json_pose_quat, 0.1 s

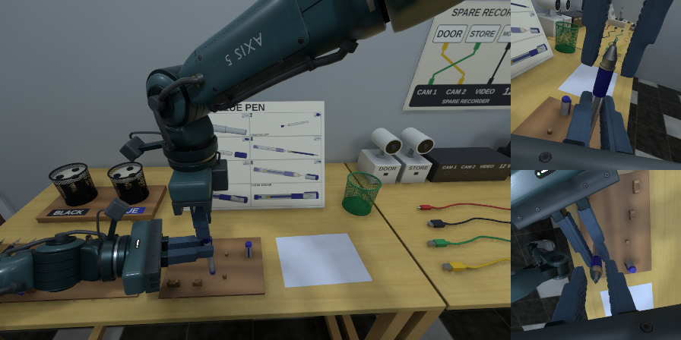R 391 71 163, 0 1 -100, 100 6 0, 22. L 391 75 107, 25 -95 -18, -97 -25 -1, 11. Base. Camera 119 -3 439, 84 -3 -54, -4 -100 0
{"right": {"position": [0.391, 0.071, 0.163], "rotation": [0.002, -0.685, -0.728, -0.002], "gripper": 0.022}, "left": {"position": [0.391, 0.075, 0.107], "rotation": [0.391, 0.604, -0.473, 0.509], "gripper": 0.011}, "base": [0.000, 0.000, 0.000]}

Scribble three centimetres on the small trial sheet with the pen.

{"right": {"position": [0.391, 0.071, 0.171], "rotation": [0.001, -0.685, -0.729, -0.002]}, "left": {"gripper": 0.000}}
